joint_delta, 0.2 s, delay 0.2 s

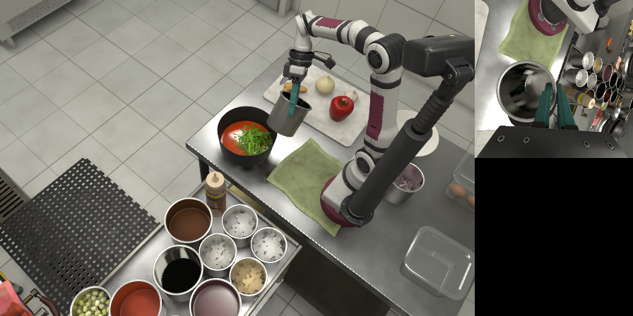R joints 19 15 106 -13 104 -77, 272 -12 249, -29 45 -85, -25 82 51, 10. Camera -35 636 1156, 31 -40 -86, -76 -65 3

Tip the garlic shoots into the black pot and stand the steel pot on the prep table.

R437513482371464586490
